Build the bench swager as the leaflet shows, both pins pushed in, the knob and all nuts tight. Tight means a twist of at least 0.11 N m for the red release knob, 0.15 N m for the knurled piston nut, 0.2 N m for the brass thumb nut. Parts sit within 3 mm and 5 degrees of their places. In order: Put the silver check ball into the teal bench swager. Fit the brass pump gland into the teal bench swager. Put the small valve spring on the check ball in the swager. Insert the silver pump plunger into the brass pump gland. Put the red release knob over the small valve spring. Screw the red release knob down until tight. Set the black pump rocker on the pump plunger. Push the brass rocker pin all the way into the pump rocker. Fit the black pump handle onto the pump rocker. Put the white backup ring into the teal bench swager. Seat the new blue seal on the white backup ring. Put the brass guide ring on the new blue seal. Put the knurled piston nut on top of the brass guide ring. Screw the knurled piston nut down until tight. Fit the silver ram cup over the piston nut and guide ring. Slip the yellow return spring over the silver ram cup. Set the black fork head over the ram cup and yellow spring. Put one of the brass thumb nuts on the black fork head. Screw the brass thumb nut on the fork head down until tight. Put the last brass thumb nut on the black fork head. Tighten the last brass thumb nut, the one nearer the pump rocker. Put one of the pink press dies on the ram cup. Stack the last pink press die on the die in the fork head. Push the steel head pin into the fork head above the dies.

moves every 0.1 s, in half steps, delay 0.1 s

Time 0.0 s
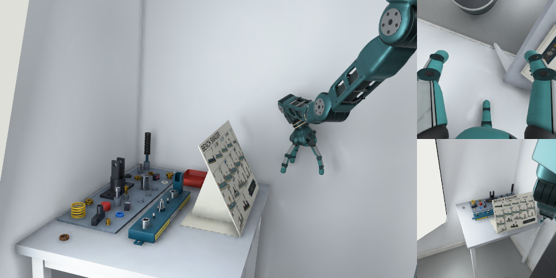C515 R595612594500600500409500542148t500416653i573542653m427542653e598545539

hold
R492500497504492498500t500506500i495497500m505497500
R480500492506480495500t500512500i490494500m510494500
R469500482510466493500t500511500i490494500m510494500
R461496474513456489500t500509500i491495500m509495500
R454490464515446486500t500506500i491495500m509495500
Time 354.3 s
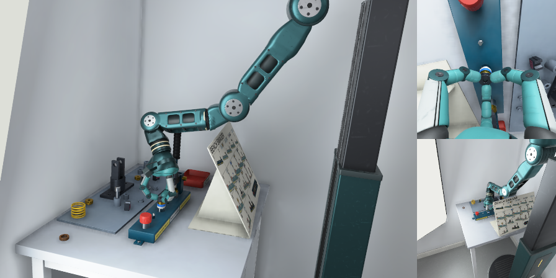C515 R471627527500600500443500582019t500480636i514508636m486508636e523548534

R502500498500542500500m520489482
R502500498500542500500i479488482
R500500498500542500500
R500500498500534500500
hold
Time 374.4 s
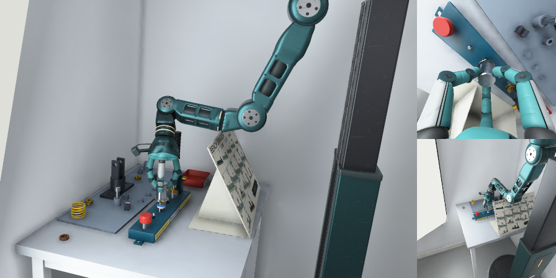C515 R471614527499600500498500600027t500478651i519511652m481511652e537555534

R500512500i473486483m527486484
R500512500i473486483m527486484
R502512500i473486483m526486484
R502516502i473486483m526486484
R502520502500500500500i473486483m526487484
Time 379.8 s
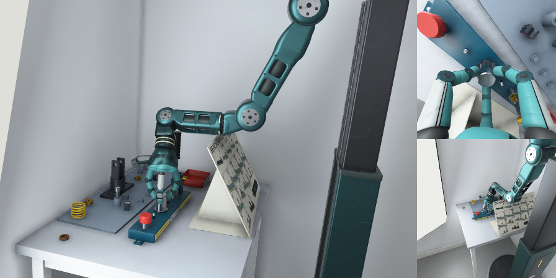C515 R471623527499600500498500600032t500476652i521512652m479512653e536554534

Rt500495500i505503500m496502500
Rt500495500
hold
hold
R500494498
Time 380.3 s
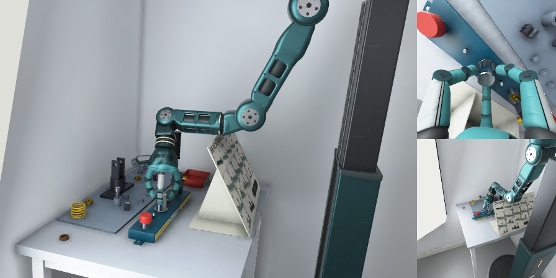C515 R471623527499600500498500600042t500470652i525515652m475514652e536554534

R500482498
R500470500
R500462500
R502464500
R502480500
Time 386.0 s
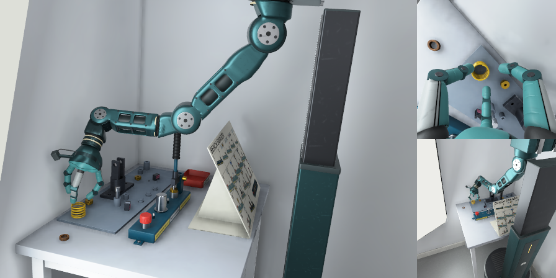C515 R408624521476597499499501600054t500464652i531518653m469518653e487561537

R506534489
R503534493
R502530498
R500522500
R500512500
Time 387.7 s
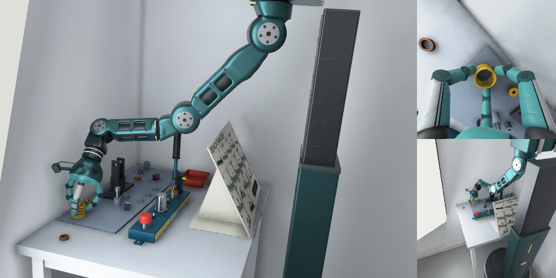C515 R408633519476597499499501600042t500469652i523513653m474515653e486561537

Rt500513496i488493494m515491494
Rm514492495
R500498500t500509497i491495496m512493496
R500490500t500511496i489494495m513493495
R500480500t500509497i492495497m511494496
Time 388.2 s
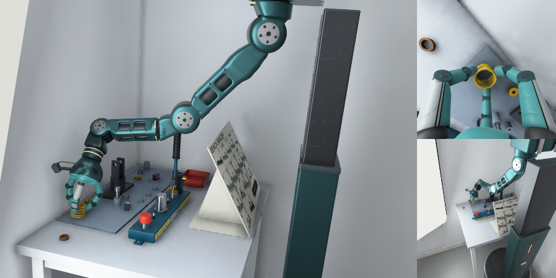C515 R409632519476597499499501600038t500471652i522512652m475514653e486561537

R500470500
R500468500
R500478500m511494496
Rt500510497i490495496m513493495
Rt500511496i489494495m514493494
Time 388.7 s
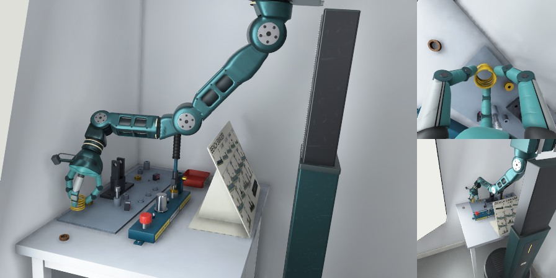C515 R408626519476597499499501600038t500471652i522513652m475514653e488562537

Rt500513496i487493495m515492494
Rm515492494
R500490500i488493495m515492494e502492500
R500474500m516492494e502476500
R500458500e502462500
R500448500e502458500
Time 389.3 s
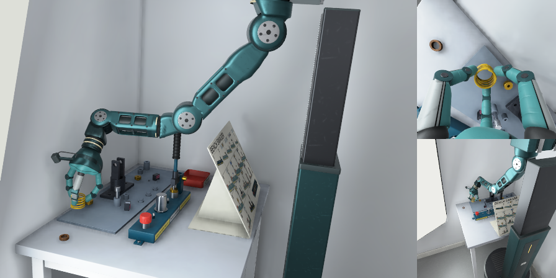C515 R408624519476597499499501600038t500472653i521512652m476514653e488560537

R500450500e502460500
R500458500m516492493e502462500
R500464500m516492493e502462500
R500462500t500511496i490495496m514494494e502460500
R500462500t500509497i492496497m512495496e502458500
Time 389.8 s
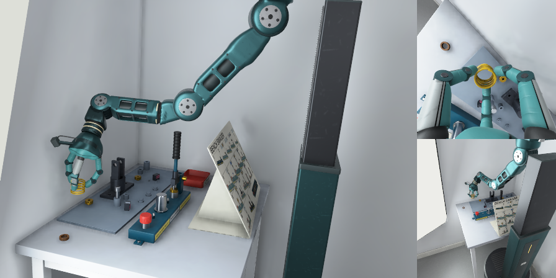C515 R408612519476597499499501600038t500471653i521512652m476514653e488550537

R500470500i492496497m512495496e500458500
R500484500i492496497m512495496e500472500
R500496500i492496497m512495496e500488500
Ri492496497m512495495
Ri492496497m512495495
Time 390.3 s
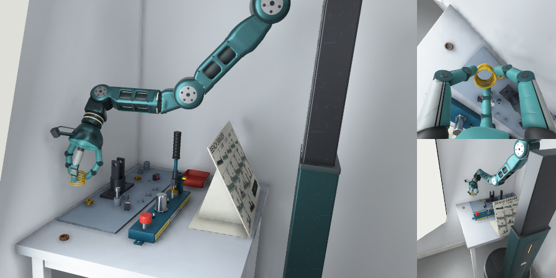C515 R408606519476597499499501600038t500471653i522513652m475514653e487542537

Ri492496497m512495495
R502498500i492496497m512495496
R506500501503490504500i492496497m512495496
R513504502505478505500i492496497m512496496
R521506504507464507500i492497497m512496495
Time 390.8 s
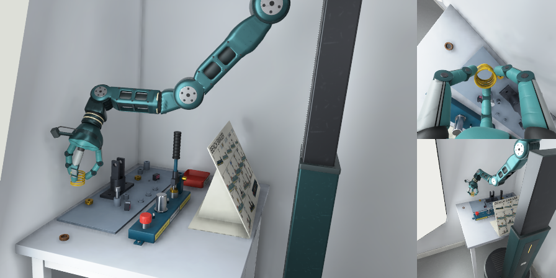C515 R409606519475597499496501600038t500471653i522513652m475514653e488542537

R525506506509456506500i492497497m512496495
R530508507512446508500i492497497m512496495
R534510506512440510500t500510497i491496497m513495496
R536512506514434512500t500511496i489495496m514495495
R536512508515432514500t500512495i488495495m516494494
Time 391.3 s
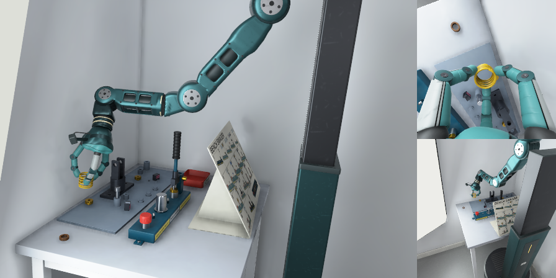C515 R415609520469595495456490590038t500471653i522513652m475514652e491544537

R538512508517432513500t500513495i488494495m517494493
R538512508517434513500i488495495m517494493
R538512506517434513500i488495495m517494493
R536510506517432513500i488495495m517494493
R536510506517432513500i488495495m517494493
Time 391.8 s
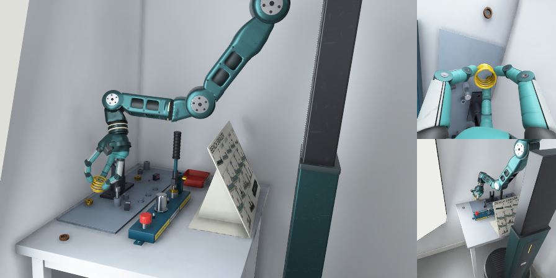C515 R425612522462592488416472547038t500472652i522512652m476514652e498549536

R538510508517432513500i488495495m517494493
R538510508517434513500i488495495m517494493
R538510508517432513500i488495495m517494493
R538506508516432511500i488495495m517494493
R540504507517432507500i488495495m517494493
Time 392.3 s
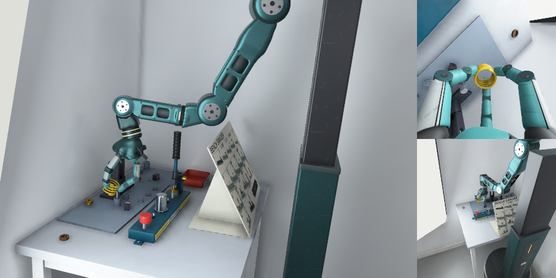C515 R434614524462590478410458487038t500472652i522512652m476514652e507553535

R542500507519432503500i488495495m517495493
R542498507518432501500i488495495m517495493
R544494507518432499500i488495495m517495493
R544490507519432495500i488495495m517495494
R546488506521432490500i488495495m517495494
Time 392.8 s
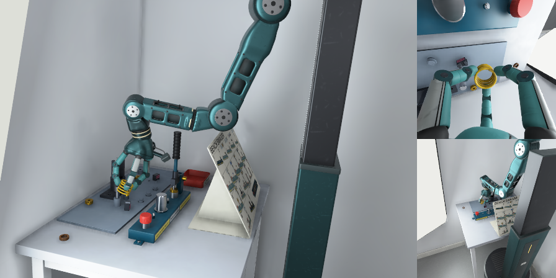C515 R445614525475593472436462433038t500472652i522512652m476514652e515556534

R547486504520432488500i488495495m517495494
R549484504520434486500i488495495m517495493
R551482503520434484500i488495495m517495493
R551480503519436482500i487495495m517495493
R551480501519440480500i487495495m517495494
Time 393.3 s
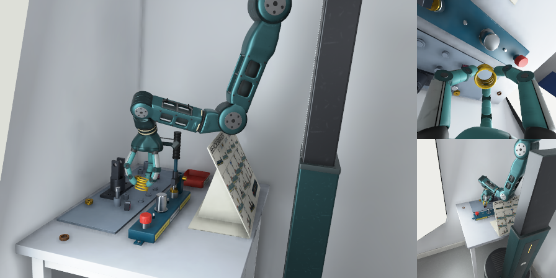C515 R459611527500598481485482403038t500472652i522512652m476514652e521558532

R547484500517448481500i487495495m517495494
R540490499513456481500i487495495m517495494
R528504499510470486500i487495495m517495493
R518516501505482491500i487495495m517495493
R508516501501492496500i487495495m517495493
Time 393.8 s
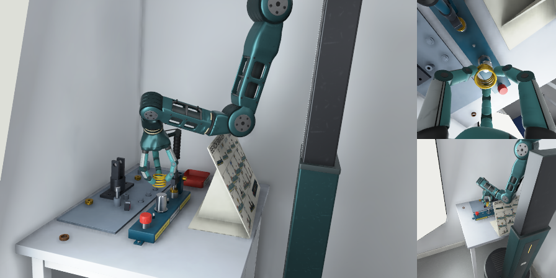C515 R470608528519598499525494403038t500472652i521512652m476514652e526559531

Ri487495495m517495493
R500500498500500500500i487495495m517495494
Rt500511496i489496496m515496495
R500500500500500502500t500509497i491497497m513498496
R504510499499500506500i491497497m513498496
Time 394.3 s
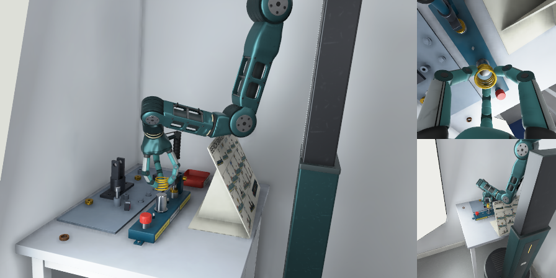C515 R471610528521598501529494404038t500472652i522512652m476514652e526559531

R510518496500502510500i491497497m513497496
R508520497499502508500i491497497m513498496
R504514499i491497497m513498496
R500510500i491497497m513498496
R498506498t500509497i491497497m513498496
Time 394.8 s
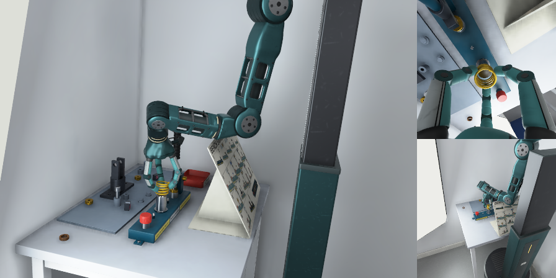C515 R472613527516599500528496404038t500472652i522513652m475514652e530560532

R495504497i491497497m513498496
R497502494i491497497m513498496
R499502496504500499500i491497497m513498496
R499502496508500497500i491497497m513498496
R497504496509500494500i490497497m513498496
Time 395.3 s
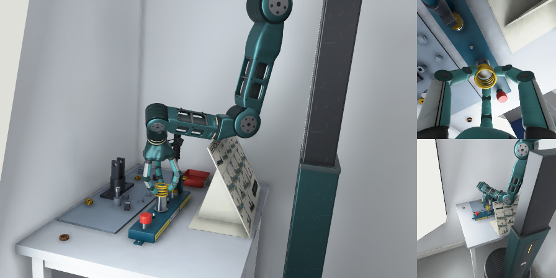C515 R472615526516599501528496404038t500471652i522513652m475514652e529559532

R497504496509500492500i490497497m513498496
R498502500507500495500i490497497m513498496
R500500500i490497497m513498496
Ri490497497m513498496
Ri490497497m513498496
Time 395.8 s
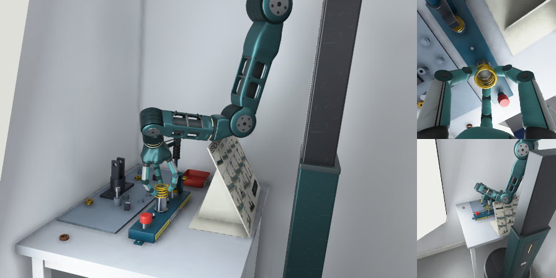C515 R471615526520598507528501404038t500471652i522513652m475514652e526559530

R500500500i490497496m513498496
R500504500i490497496m513498496
R500510500i490497496m513498496
R500512500i491497497m513498496
R500512500i491497497m513498496
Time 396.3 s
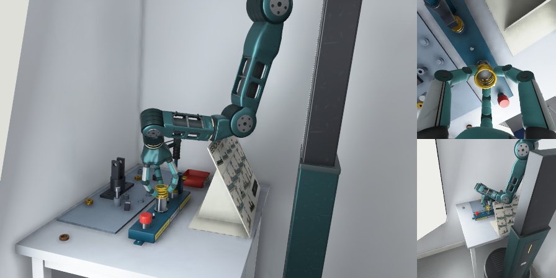C515 R472616526520598507528501404038t500471652i522512652m475514652e526559530

R500512500i490497497m513498496
R500512500i490497497m513498496
R500512500i490497497m513498496
R500510500i490497496m513498496
R500510500i490497496m513498496
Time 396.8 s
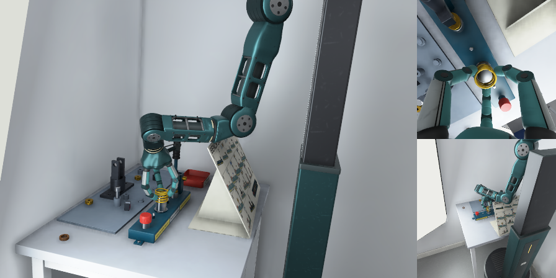C515 R472620526520598507528501404038t500471652i522513653m475514652e526559530

R500512500i490497496m513498496
R500512500i490497497m513498496
R500512500i490497497m513498496
R500512500i490497497m513498496
R500512502i490497496m513498496
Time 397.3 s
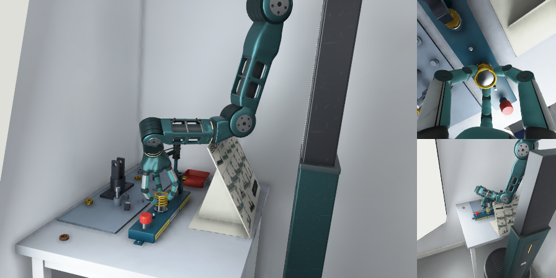C515 R471623526520598507528501404038t500471652i522513652m475514652e526559530

R500512502i490497496m513498496
R502512502i490497496m513498496
R502512500i490497496m513498496
Ri490497496m513498496
Ri490497496m513498496
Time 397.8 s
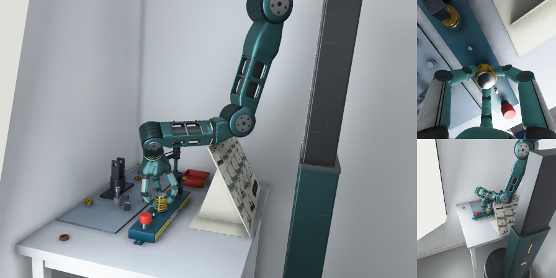C515 R471625526520598507528501404038t500471652i522513652m475514652e525558530

Rt500510496i488496495m514497495
R502502502t500511496i487495495m516497495
Rt500509497i490496497m512497496
Rt500503499i497499499m503499499
Rt500499500i501500500m499500500
Rt500499500i501501500m499501500
Rt500498500i502501500m498501500
Rt500498500i502501500m498501500
Rt500495500i506503500m496502500
Rt500497500
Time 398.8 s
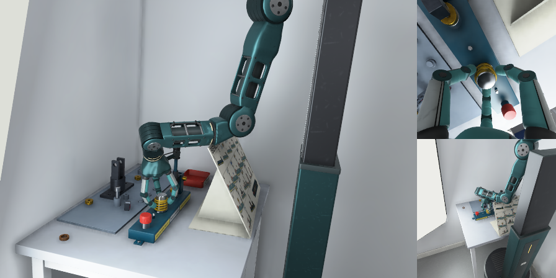C515 R471626526520598507528501404044t500468653i524514653m474515653e525559530

hold
hold
R502500502
R502490502
R502478502
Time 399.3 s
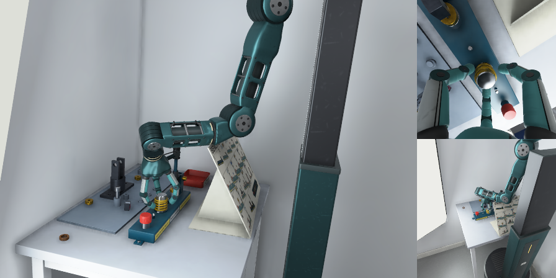C515 R471625526520598507528501404052t500465653i530517653m470517653e525559529

R502466502
R500460500
R498458500
R500464500
R502478500
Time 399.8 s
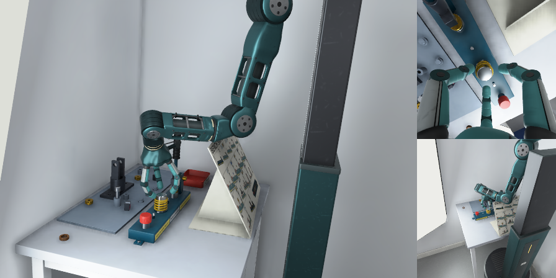C515 R471616526520598507528501404052t500465653i530517653m470517653e526559530

hold
hold
hold
hold
R496500503
R484494515t500495500i505503500m495503500
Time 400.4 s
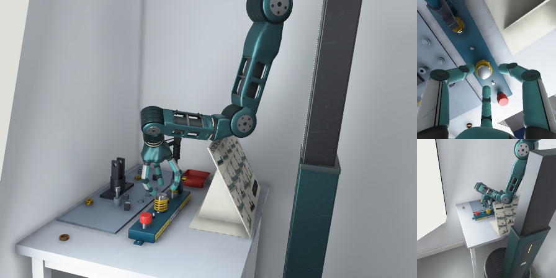C515 R472614526520598507528501404052t500465653i530517653m470517653e526559530

R468488528500500502500t500493500i506504500m494504500
R453484543501500506500
R441480555499502508500
R429472569497502509500
R421468581498502511500
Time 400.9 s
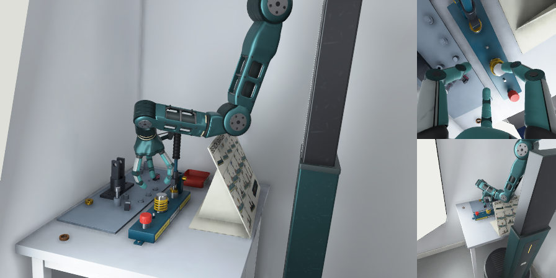C515 R463611534517598507528502404066t500459653i535520653m465520653e521558531

R416466588496502513500
R414466590496502513500
R414466588496502513500
R417468584496502513500
R428474576496500513500
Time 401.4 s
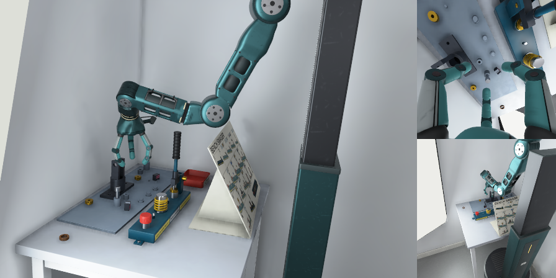C515 R441603556508600503526501403066t500458653i536521653m464521653e506553536

R442484563498500511500
R461506543497500509500
R479522522
R493522507
hold
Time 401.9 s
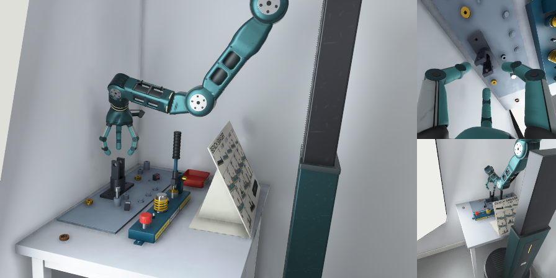C515 R427601570501600499525499403066t500458653i536521653m464521653e497548543

hold
hold
R500518500
R498536502
R498552502500502500500
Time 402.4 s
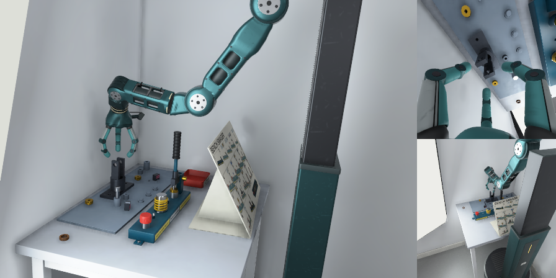C515 R427604570500600500525500403066t500458653i536521653m464521653e497548543

R497560505
R498566502
R498566502
R500560500
R500550500
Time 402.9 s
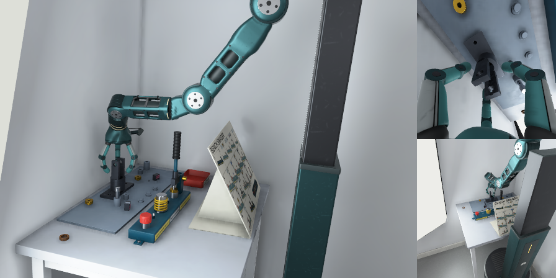C515 R427619571500600500525500403066t500458653i536521653m464521653e494546544

R500540500
R500530500
R500516500
hold
hold
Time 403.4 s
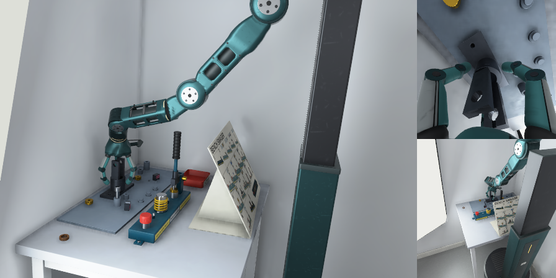C515 R427629571500600500524500403066t500458653i536521653m464521653e490543544

hold
Rt500506500i495497500m505497500
hold
Rt500506500i495497500
Rt500506500i495497500m505497500
Rt500506500i495497500m505497500
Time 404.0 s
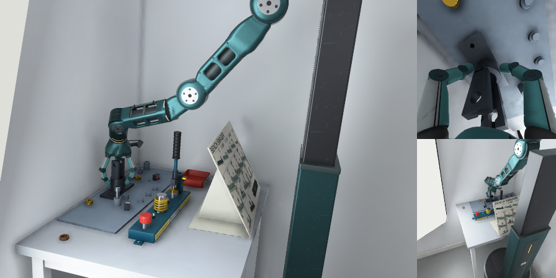C515 R427629571500600500524500403056t500464653i531518653m469518653e490543544

Rt500506500i499499500m505497500
Rt500506498i493496498m506496498
Rt500516494i479488491m520488491
Rt500526488i466481481m532482482
Rt500529485i463479477m536480478
R500494500t500529486i464479478
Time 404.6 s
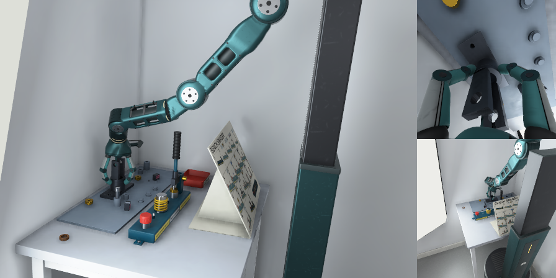C515 R427629571500600500524500403047t500470652i528516652m472516652e490543544

R500482500t500528487
R500470500
R496460499
R498464498
R500470500
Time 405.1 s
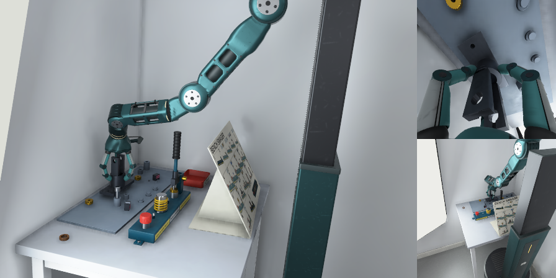C515 R426624571500600500524500403047t500470652i528516652m472516652e493545544

hold
hold
hold
R493480493
R483466485500498498500
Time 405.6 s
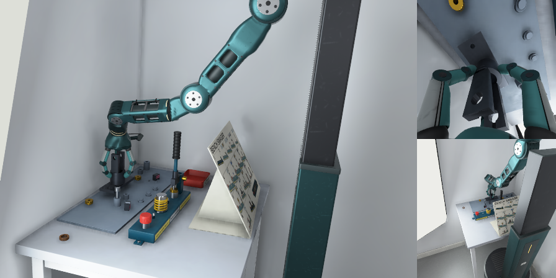C515 R426622571500600500524500403047t500470652i528516652m472516652e494546544

R473450474500496498500
R470444471500494498500
R470440469500494498500
R471442473500496498500
R478450478500496498500
